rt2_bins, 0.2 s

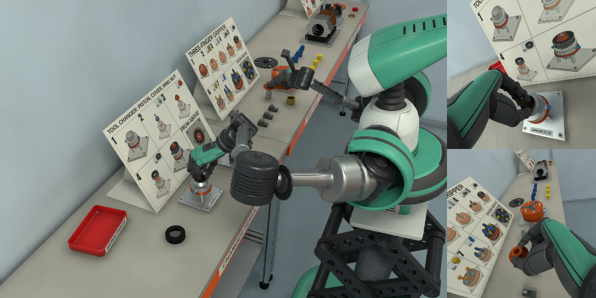R 492 -335 167, 78 -6 -62, -8 -100 0, 9, tips 16 30 124, 16 63 125, 7 45 62, -10 43 56, -22 41 51. L 523 177 96, 10 5 -99, -87 -49 -11, 9, tips 14 -28 125, 24 -52 126, 6 -52 124, -10 -43 56, -22 -42 51. Base. Camera 16 1073 966, 35 -72 -60, -90 -43 0

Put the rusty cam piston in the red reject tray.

0 128 128 128 128 128 128 255 128 128 128 128 128 128 128 128 128 128 128 128 128 128 128 128 127 128 127 129 136 255 128 128 128 128 128 128 128 128 128 128 128 128 128 128 128 128 128 128
